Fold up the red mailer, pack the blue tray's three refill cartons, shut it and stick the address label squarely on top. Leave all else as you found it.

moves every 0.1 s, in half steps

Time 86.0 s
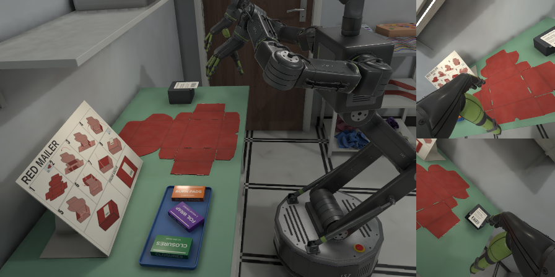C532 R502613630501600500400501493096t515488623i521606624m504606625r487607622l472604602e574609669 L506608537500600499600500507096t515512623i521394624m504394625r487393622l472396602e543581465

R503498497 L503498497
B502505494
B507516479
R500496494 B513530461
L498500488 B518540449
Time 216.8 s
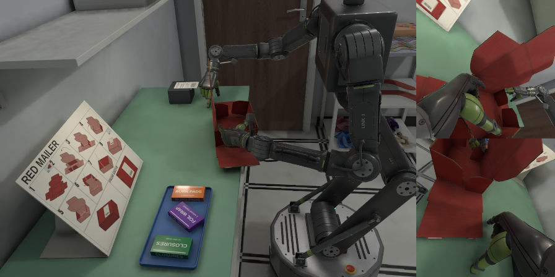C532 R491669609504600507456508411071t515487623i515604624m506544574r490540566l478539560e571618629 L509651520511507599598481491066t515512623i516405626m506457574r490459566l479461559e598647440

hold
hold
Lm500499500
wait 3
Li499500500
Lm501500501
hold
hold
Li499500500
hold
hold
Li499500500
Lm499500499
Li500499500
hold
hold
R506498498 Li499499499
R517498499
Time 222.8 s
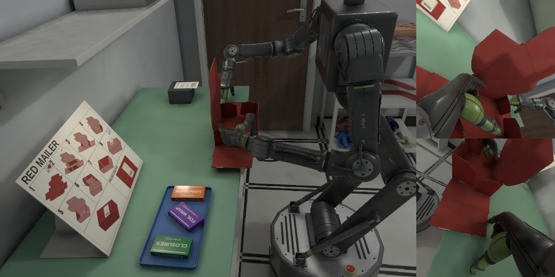C532 R509670609503600507455508411073t515487623i515607623m506544574r490540566l478539560e589619637 L509651520511507599598481490067t515512623i515404626m506457574r490459566l479461559e598647440

hold
hold
Li499499499
Lm500500501
Ri501504498 Li500498499
Ri501504498 Lm499500501
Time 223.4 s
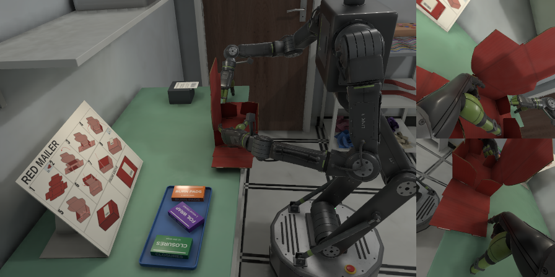C532 R509670609504600507456508411073t515487623i515608623m506544574r490540566l478539560e589619637 L509651520511507599598481490067t515512623i515405626m507456574r490459566l479461559e598647440

Li499499500
Li499500500
hold
Li499500500
Li499500500
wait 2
Li499501500
Lm500500499
Li498501500
hold
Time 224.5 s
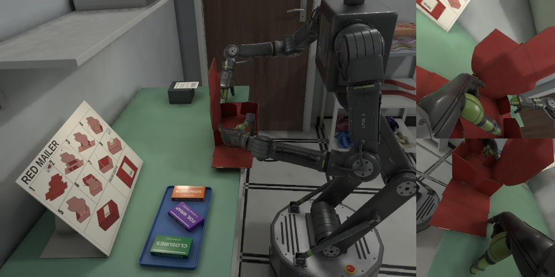C532 R509670609504600507455508411073t515487623i515608623m506544574r490540566l478539560e589619637 L509651520511507599598481490066t515512623i516405626m506456574r490459566l479461559e598647440

Ri500503498
hold
Lm500500501
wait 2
L497500487
Ri501504498 L492498478m500499500
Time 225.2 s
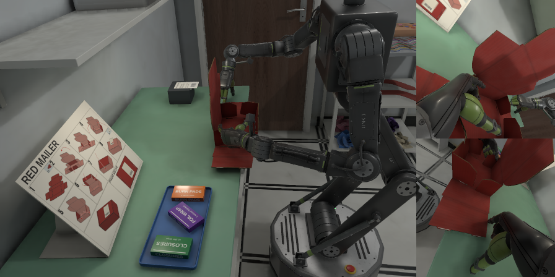C532 R509670609504600507456508411073t515487623i515607623m506544574r490540566l478539560e589619637 L509651519511507599598481490066t515512623i515406626m506457574r490459566l479461559e598647439

L490496469i499499500
L491494468
L493486470
R502498499 L496474474498500501500i499498499m500500501
R500490500 L498452479492510506500i499496499
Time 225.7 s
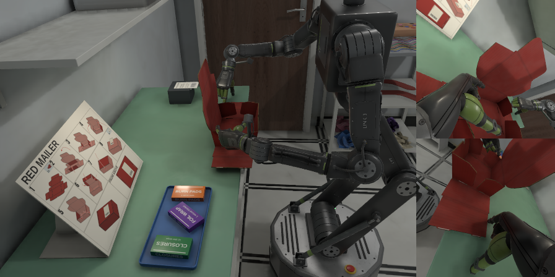C532 R509670609504600507456508411073t515487623i515608623m506544574r490540566l478539560e589619637 L507648512511508599598481490067t515512623i515405626m506456574r490459566l479461559e596645435

R499480498500500500500 L500438482485520513500i500491498
R496472498i500502499 L498448488478530521500i501491498
R503470500497502503500i499499500 L497470497474538525500m500500499
R535464504487512509500 L496482501474538525500
R570460509473522515500i500501500e610468546 L500486503475534524500
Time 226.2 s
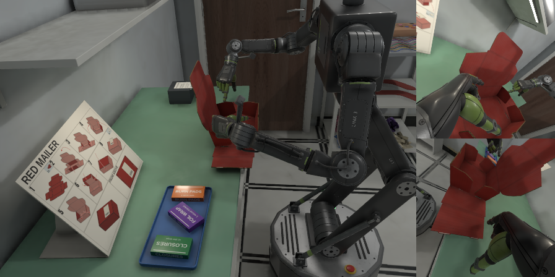C532 R511663609501600503452503412071t515487623i515603624m506544574r490540566l478539560e593617640 L507639510534531589594494466072t515512623i515395624m506456574r490459566l479461559e581638426

R587468507470522517500i500502499e628454546 L503488503478530521500
R585490498470514517500 L503490503480528520500
R579508494470508517500 L498494501481526518500
R576514491471506519500e602504484 L496494501484524519500
R579520488473508520500e613540451 L498494501483526520500
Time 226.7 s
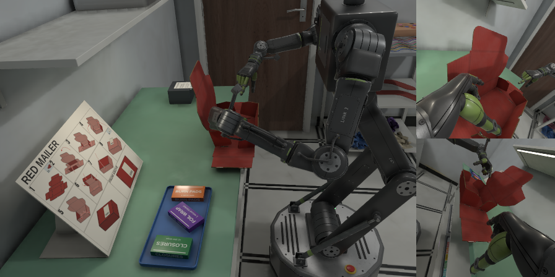C532 R534661608481595474444468424070t515488623i515601625m506544574r490540566l478539560e624610645 L507638510547555569581503441072t515512623i515395624m506456574r490459566l479461559e568633426

R587528489474512522500e618558423 L503494503481528521500
R593536486473518523500e620558401 L502494506481530524500
R601546483469528526500e624554371 L503492510479534531500
R589564485469536529500e598560349 L506492516479536537500
R561584488470534533500e540576346 L507494523480536538500
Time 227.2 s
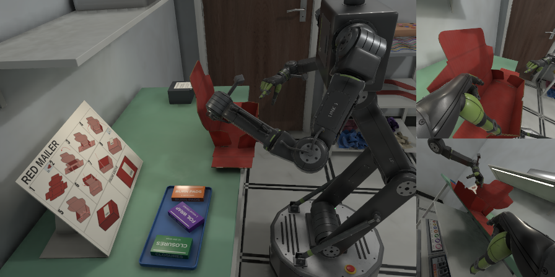C532 R557674604451577460440437451070t515488623i515601625m506544574r490540566l478539560e655625616 L508637512545579541558509419072t515512623i515395624m506456574r490459566l479461559e555628428

R529590488472526535500 L506496529481536540500
R504582492478516529500 L506496535483536538500
R490566495486508520500 L505498537483538538500
R489548496492504512500 L508500540483538538500
R493528498496504508500 L512506545483538538500
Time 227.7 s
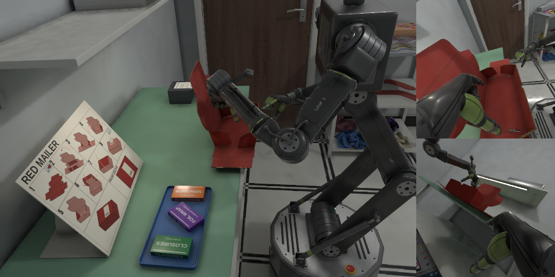C532 R556691602431558456451418469070t515487623i515601625m506544574r490540566l478539560e646641596 L508638521522596514522509403072t515512623i515395624m506456574r490459566l479461559e545624436

R499510498 L514518551484538537500
R502500499500500500500 L513530552486536533500
L510540549488530526500
L508548538491522518500
L505558525
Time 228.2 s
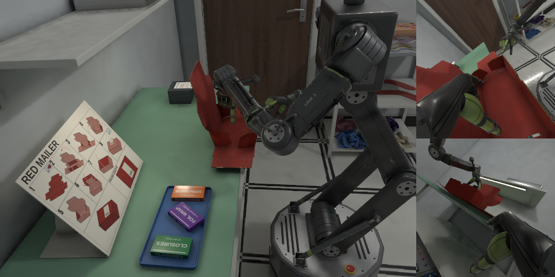C532 R556692602430557456452418470070t515488623i515601625m506544574r490540566l478539560e644641595 L510649533500600499494499400072t515512623i515395624m506456574r490459566l479461559e539624447

L503568513500502503500
L504572505
L503564500
L502552499498500501500
L502538499
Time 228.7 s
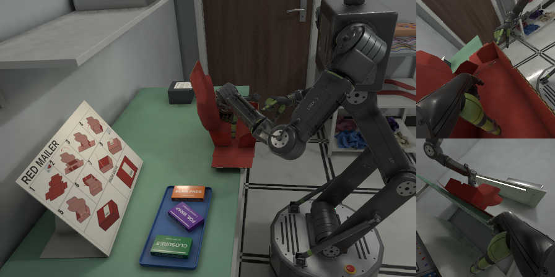C532 R556692602431557456452418470070t515488623i515601625m506544574r490540566l478539560e644641595 L510666534500600498493498400072t515512623i515395624m506456574r490459566l479461559e544630448

L502526499
L500516497
hold
hold
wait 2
R499500498
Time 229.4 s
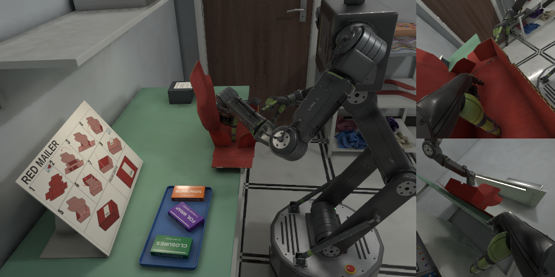C532 R556692602431557456452418470070t515488623i515601625m506544574r490540566l478539560e644641595 L510668534499600499493499400072t515512623i515394624m506456574r490459566l479461559e546631448

hold
R499500498
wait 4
L502502499
L502506499
L502508499
L500510497t500499500
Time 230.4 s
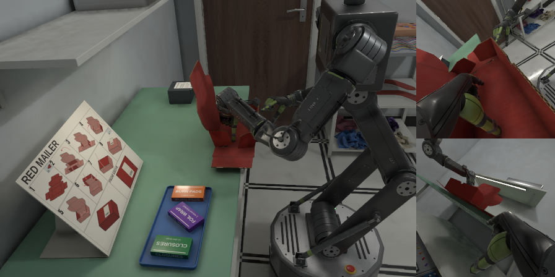C532 R556692602430557456452418470070t515488623i515601625m506544574r490540566l478539560e644642596 L510669534499600499493499400073t515513623i515394624m506456574r490459566l479461559e546631448

L500512497i500501500
Li500502500
L500514497i500503500
Lt500498500i500504501
Lt501497501i500506502
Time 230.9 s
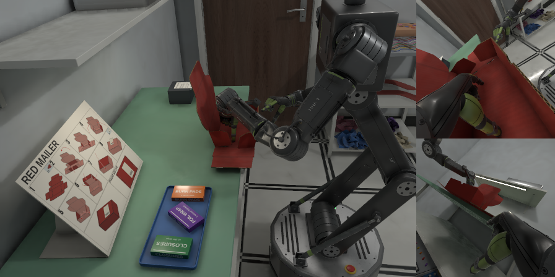C532 R556692602430557456452418470070t515488623i515601625m506544574r490540566l478539560e644642596 L510669534499600500493500400074t515514622i515394623m506456574r490459566l479461559e546631448

Lt501496501i500508503
Lt501494501i500510503
L502514496496498498500i500511503
Lt500494501i500512503
Li500513503
hold
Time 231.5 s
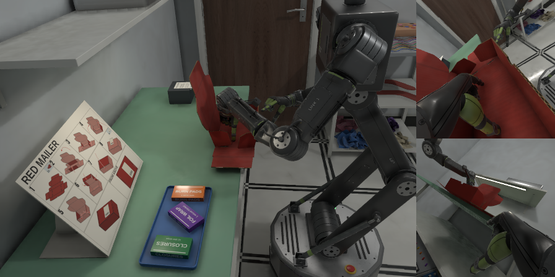C532 R556692602430557456452418470070t515488623i515601625m506544574r490540566l478539560e644642596 L510669535499600500494500400070t515511622i515397624m506456574r490459566l479461559e546631448

hold
Li501512503
Lt501496501
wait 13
Lt502497501
hold
hold
hold
hold
hold
hold
hold
hold
R480502496
R462506493 Lt501497500
